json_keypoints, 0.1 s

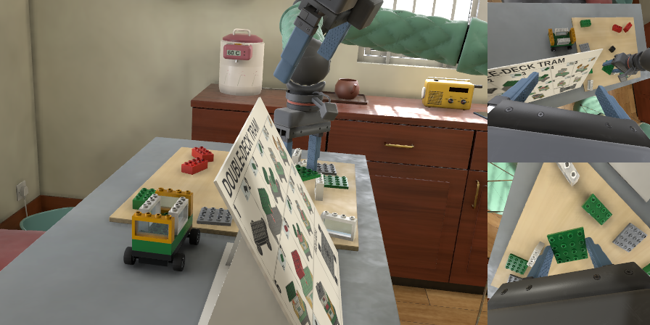R 700 0 98, -1 0 -100, 86 50 -1, 63. L 789 306 349, 26 -43 -87, -67 -73 16, 110. Base. Camera 997 1031 440, -17 -94 -30, -99 16 5
{"right": {"points": [701.1, -0.5, 218.1, 664.6, -21.2, 98.4, 736.1, 20.4, 97.9]}, "left": {"points": [758.0, 356.6, 452.7, 745.7, 258.2, 359.0, 832.2, 352.9, 338.3]}, "base": [0.0, 0.0, 0.000]}

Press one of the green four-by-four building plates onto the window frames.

{"right": {"points": [764.6, -1.4, 237.5, 731.7, -13.4, 117.5, 797.5, 11.5, 117.6]}}
